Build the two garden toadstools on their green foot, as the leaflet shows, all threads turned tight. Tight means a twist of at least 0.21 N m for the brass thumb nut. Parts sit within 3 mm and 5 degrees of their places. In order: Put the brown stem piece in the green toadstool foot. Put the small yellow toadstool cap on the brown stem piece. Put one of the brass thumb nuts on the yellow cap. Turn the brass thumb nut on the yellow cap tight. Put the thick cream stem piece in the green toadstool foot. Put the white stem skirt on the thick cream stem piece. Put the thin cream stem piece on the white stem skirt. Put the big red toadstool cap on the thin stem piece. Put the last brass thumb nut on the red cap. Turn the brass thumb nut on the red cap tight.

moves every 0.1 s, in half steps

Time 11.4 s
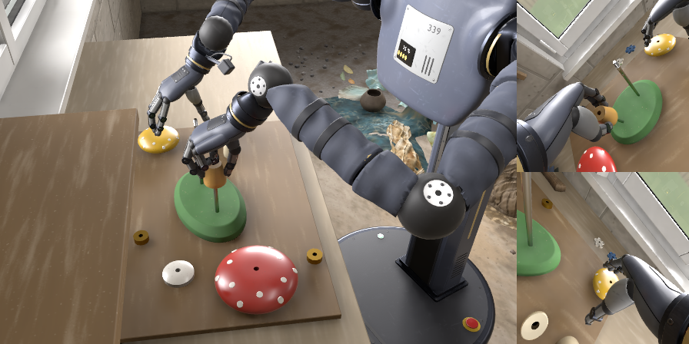C539 R454676506500600501409500458096t515488623i521606624m504606625r487607622l472604602e498621594 L478660445500600500600500491030t514475624i524431625m505429625r490457556l478458551e559632388

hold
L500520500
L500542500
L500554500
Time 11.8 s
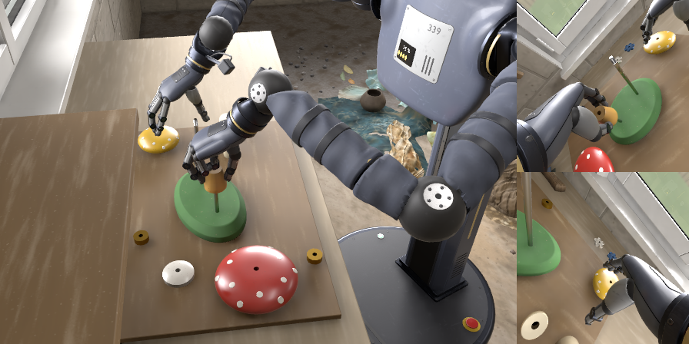C539 R454676506500600500409500458096t515488623i521606624m504606625r487607622l472604602e498621594 L478664445500600500600500491030t514475624i524431625m505429625r490457556l478458551e560634389

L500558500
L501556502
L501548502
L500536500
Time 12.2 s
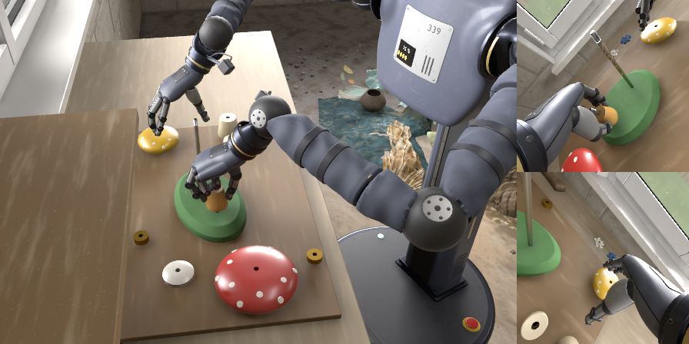C539 R454676506500600501409500458096t515488623i521606624m504606625r487607622l472604602e498621594 L478676445500600500600500491030t514475624i523431625m505429625r490457556l478458551e562640390

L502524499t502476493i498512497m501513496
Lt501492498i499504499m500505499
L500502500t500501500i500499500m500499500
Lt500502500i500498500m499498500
